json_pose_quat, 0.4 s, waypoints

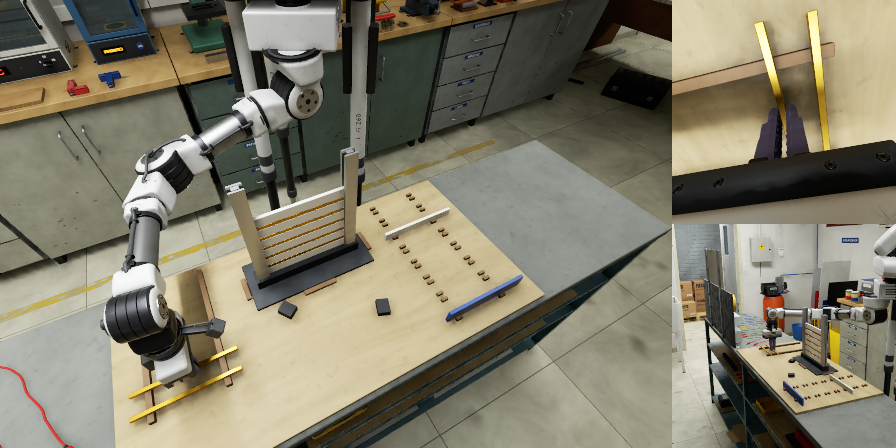R 822 -152 37, 0 0 -100, 87 50 0, 7. Base. Camera 1018 149 695, -66 -5 -75, -6 100 -2
{"arm": {"position": [0.822, -0.152, 0.037], "rotation": [0.001, -0.502, -0.865, 0.001], "gripper": 0.007}, "base": [0.000, 0.000, 0.000]}

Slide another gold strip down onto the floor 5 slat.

{"arm": {"position": [0.767, -0.103, 0.163], "gripper": 0.000}}
